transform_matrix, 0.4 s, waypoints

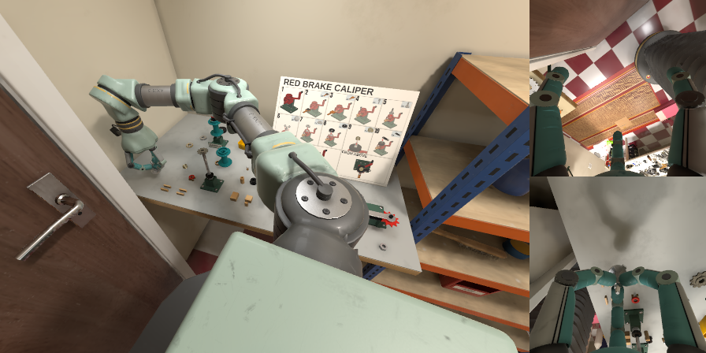R 566 -377 60, 0 0 -100, -51 -86 0, 6, tips 0 -11 132, 9 6 132, -10 6 132. L 327 358 241, 0 0 -100, 0 -100 0, 142, tips 0 82 147, 71 -41 147, -71 -41 147. Base. Head -68 46. Camera 56 -75 503, 25 -65 -72, -93 -37 0
right matrix: 0.857 -0.515 0.001 0.566 -0.515 -0.857 -0.004 -0.377 0.002 0.003 -1.000 0.060; gripper: 0.006; thumb: 0.000 -0.011 0.132; index: 0.009 0.006 0.132; middle: -0.010 0.006 0.132
left matrix: 1.000 0.000 0.003 0.327 0.000 -1.000 0.003 0.358 0.003 -0.003 -1.000 0.241; gripper: 0.142; thumb: 0.000 0.082 0.147; index: 0.071 -0.041 0.147; middle: -0.071 -0.041 0.147
base: 0.000 0.000 0.000
head: -1.192 0.800

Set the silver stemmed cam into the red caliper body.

right matrix: 0.839 -0.544 -0.004 0.442 -0.544 -0.839 -0.002 -0.405 -0.002 0.004 -1.000 0.173; gripper: 0.000; thumb: 0.000 -0.007 0.130; index: 0.003 0.001 0.127; middle: -0.004 0.002 0.127
left matrix: 1.000 -0.001 0.004 0.326 -0.001 -1.000 0.003 0.357 0.004 -0.003 -1.000 0.242
head: -1.190 0.800
